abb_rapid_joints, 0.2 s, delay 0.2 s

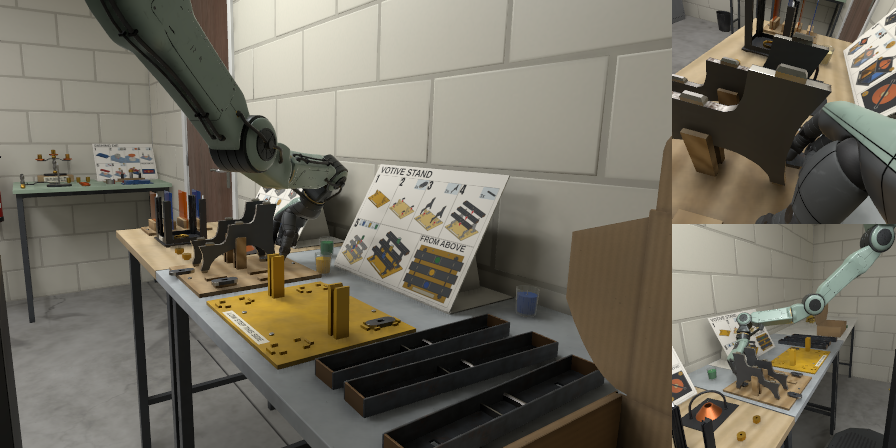R joints -41 41 43 38 -80 -49, 446 513 27, -37 -10 -92, -6 99 -9, 49, tips 20 9 149, 19 102 150, 8 52 89, -14 49 80. Torso joints 750. Base. Camera 122 -689 329, 37 91 -18, 93 -38 1
MoveAbsJ [-41.0,41.0,43.4,38.1,-80.3,-49.2], vmax, fine, tool0;
g_MoveTo 48.9;
Set_thumb [19.7,9.2,148.6];
Set_index [19.2,102.3,149.9];
Set_middle [8.1,52.1,89.4];
Set_ring [-13.7,48.6,79.8];
Set_torso [749.9];
Set_base [0.0,0.0,0.0];

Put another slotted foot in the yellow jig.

MoveAbsJ [-39.8,39.9,46.7,34.7,-79.1,-51.4], vmax, fine, tool0;
g_MoveTo 49.0;
Set_thumb [19.5,9.3,148.6];
Set_index [19.6,101.9,149.8];
Set_middle [8.1,52.6,88.9];
Set_ring [-13.7,48.6,79.9];
Set_base [0.1,0.0,0.0];
